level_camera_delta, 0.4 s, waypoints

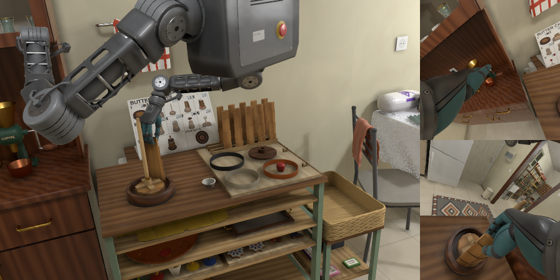R -267 537 1342, -6 100 -7, -45 -8 -89, 23, tips 15 28 125, 23 65 126, 6 66 126, -10 41 60. L -554 292 1160, 1 100 0, 62 0 -79, 28, tips 55 -104 74, 26 -143 97, 4 -150 106, -17 -142 101. Base. Camera 749, -3 38 92, 100 8 0

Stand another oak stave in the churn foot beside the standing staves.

R503470504500500500501t500499500i500501500m500501500r500499505 Lt500500500i500500500m500497496r500497496 B500500500
